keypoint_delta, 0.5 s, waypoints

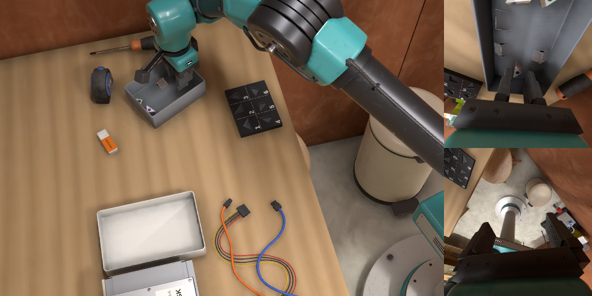R 215 853 897, 0 100 0, 41 0 91, 94. L -142 1078 815, 0 100 0, -61 0 79, 24. Camera 1128, -4 87 50, 100 4 0

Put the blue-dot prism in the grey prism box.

R500500500 L518400486480500523518500477
